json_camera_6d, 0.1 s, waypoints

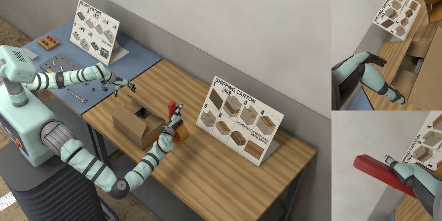R 18 -24 1815, -36 -87 34, 92 -27 28, 0, tips 55 80 66, 18 39 70, 4 38 63. L -213 -90 2028, 8 67 73, -94 29 -16, 81, tips 13 11 103, 17 -89 104, 3 -90 105. Base. Camera 1643, -5 -68 -73
{"right": {"position": [0.018, -0.024, 1.815], "rotation": [0.156, -0.411, -0.898, 0.921, -0.267, 0.282], "gripper": 0.000, "thumb": [0.055, 0.080, 0.066], "index": [0.018, 0.039, 0.070], "middle": [0.004, 0.038, 0.063]}, "left": {"position": [-0.213, -0.090, 2.028], "rotation": [0.319, 0.680, -0.660, -0.944, 0.289, -0.158], "gripper": 0.081, "thumb": [0.013, 0.011, 0.103], "index": [0.017, -0.089, 0.104], "middle": [0.003, -0.090, 0.105]}, "base": [0.000, 0.000, 0.000]}

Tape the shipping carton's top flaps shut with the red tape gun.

{"right": {"position": [0.020, -0.022, 1.813], "rotation": [0.154, -0.416, -0.896, 0.921, -0.267, 0.283], "gripper": 0.000, "thumb": [0.054, 0.080, 0.067], "index": [0.018, 0.038, 0.065], "middle": [0.004, 0.038, 0.058]}, "left": {"position": [-0.210, -0.089, 2.026], "rotation": [0.318, 0.680, -0.660, -0.944, 0.293, -0.152], "gripper": 0.081, "thumb": [0.013, 0.011, 0.103], "index": [0.017, -0.089, 0.104], "middle": [0.003, -0.090, 0.105]}, "base": [0.000, 0.000, 0.000]}
